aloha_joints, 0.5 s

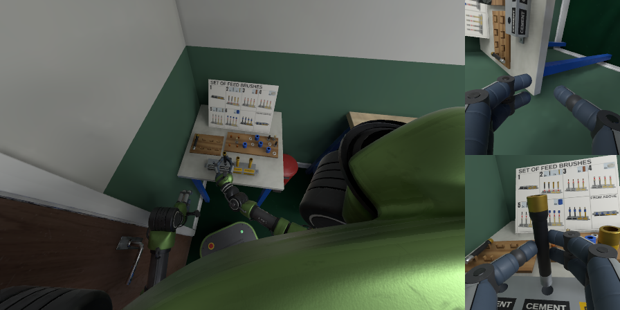R joints -32 -25 100 -135 -22 -132, 476 -140 113, 92 -39 0, -39 -92 -1, 9, tips 0 -13 144, 12 13 146, -12 13 146. L joints -25 -31 137 0 -98 -1, 350 93 114, 67 -33 -66, -60 29 -75, 26, tips 0 22 145, 12 -21 147, -12 -21 147. Torso joints 705. Base. Head -22 60. Camera 92 -26 845, 46 -19 -86, -38 -92 0
[-0.438, -0.543, 2.393, 0.003, -1.703, -0.013, 0.20, 0.000, 0.022, 0.145, 0.012, -0.021, 0.147, -0.012, -0.021, 0.147, -0.564, -0.443, 1.738, -2.363, -0.383, -2.306, 0.07, 0.000, -0.013, 0.144, 0.012, 0.013, 0.146, -0.012, 0.013, 0.146, 0.705, 0.000, 0.000, 0.000, -0.392, 1.044]

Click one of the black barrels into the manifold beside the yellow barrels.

[-0.438, -0.543, 2.393, 0.003, -1.703, -0.013, 0.21, 0.000, 0.022, 0.145, 0.012, -0.021, 0.147, -0.012, -0.021, 0.147, -0.563, -0.425, 1.674, -2.434, -0.415, -2.229, 0.00, 0.000, 0.014, 0.129, 0.012, -0.014, 0.131, -0.012, -0.013, 0.133, 0.705, 0.000, 0.000, 0.000, -0.389, 1.042]
